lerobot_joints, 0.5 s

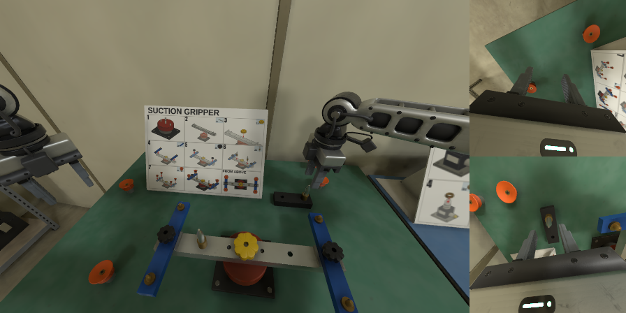R joints 96 42 -97 95 -86 87 -38, 475 -189 121, 1 0 -100, -100 -2 -1, 44. L joints 117 90 -105 116 -85 101 -98, 330 411 172, 0 0 -100, 82 -57 0, 57. Torso joints 417. Base. Head 5 38. Camera 126 8 453, 79 7 -61, 9 -100 0
{"right_j1.pos": 96.3, "right_j2.pos": 41.8, "right_j3.pos": -97.0, "right_j4.pos": 94.9, "right_j5.pos": -85.8, "right_j6.pos": 86.7, "right_j7.pos": -38.3, "right_grip.pos": 40, "left_j1.pos": 117.1, "left_j2.pos": 90.2, "left_j3.pos": -105.0, "left_j4.pos": 116.4, "left_j5.pos": -84.5, "left_j6.pos": 100.8, "left_j7.pos": -98.2, "left_grip.pos": 52, "t1.pos": 416.8, "forward.pos": 0.0, "left.pos": 0.0, "turn_left.pos": 0.0, "pan.pos": 5.4, "tilt.pos": 37.6}

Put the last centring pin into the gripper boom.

{"right_j1.pos": 91.6, "right_j2.pos": 41.1, "right_j3.pos": -101.2, "right_j4.pos": 94.2, "right_j5.pos": -89.4, "right_j6.pos": 80.0, "right_j7.pos": -38.1, "right_grip.pos": 40, "left_j1.pos": 117.1, "left_j2.pos": 90.2, "left_j3.pos": -105.0, "left_j4.pos": 116.3, "left_j5.pos": -84.5, "left_j6.pos": 100.8, "left_j7.pos": -98.2, "left_grip.pos": 52, "t1.pos": 416.7, "forward.pos": -0.1, "left.pos": 0.0, "turn_left.pos": 0.0, "pan.pos": 5.4, "tilt.pos": 37.6}
